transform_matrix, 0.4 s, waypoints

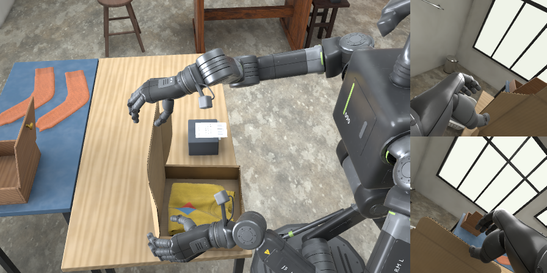R 610 -19 410, 37 0 -93, 93 0 37, 39, tips 15 20 124, 21 74 125, 4 75 125, -13 74 121, -28 76 109. L 580 198 246, 60 -65 -46, -73 -68 0, 56, tips 15 -11 124, 21 -83 125, 4 -82 125, -13 -83 122, -28 -85 109. Base. Camera 509 689 1088, -4 -69 -73, -100 7 0
right matrix: 0.002 0.928 0.372 0.610 1.000 -0.002 0.002 -0.019 0.003 0.372 -0.928 0.410; gripper: 0.039; thumb: 0.015 0.020 0.124; index: 0.021 0.074 0.125; middle: 0.004 0.075 0.125; ring: -0.013 0.074 0.121; little: -0.028 0.076 0.109
left matrix: 0.316 -0.734 0.601 0.580 -0.336 -0.679 -0.652 0.198 0.887 0.004 -0.461 0.246; gripper: 0.056; thumb: 0.015 -0.011 0.124; index: 0.021 -0.083 0.125; middle: 0.004 -0.082 0.125; ring: -0.013 -0.083 0.122; little: -0.028 -0.085 0.109
base: 0.000 0.000 0.000

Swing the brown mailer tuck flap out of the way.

right matrix: 0.061 0.926 0.373 0.597 0.998 -0.057 -0.022 -0.007 0.001 0.374 -0.928 0.394; gripper: 0.035; thumb: 0.015 0.023 0.124; index: 0.021 0.072 0.125; middle: 0.004 0.073 0.125; little: -0.028 0.075 0.109
left matrix: 0.316 -0.734 0.601 0.580 -0.336 -0.679 -0.652 0.198 0.887 0.004 -0.462 0.246; gripper: 0.057
